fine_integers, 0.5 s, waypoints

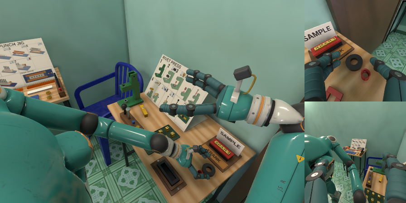R 400 -148 453, -22 97 -7, 97 23 3, 126, tips 0 -75 146, 12 74 147, -12 74 147. L 528 -242 53, 52 -68 -51, -83 -54 -14, 71, tips 0 45 145, 12 -44 147, -12 -44 146. Base. Camera 130 -312 670, 56 54 -63, 70 -72 0
40017,-14763,45294,-10664,-13852,-10365,12610,0,-7489,14559,1151,7363,14674,-1151,7363,14674,52794,-24241,5300,21093,-12616,12948,7107,0,4461,14528,1151,-4353,14655,-1152,-4360,14609,0,0,0

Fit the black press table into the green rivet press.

40001,-14764,45325,-10659,-13848,-10367,12610,0,-7487,14560,1152,7360,14675,-1151,7360,14675,54427,-25512,1861,20990,-12393,13001,7140,0,4509,14525,1152,-4394,14652,-1151,-4477,14606,24,16,-2
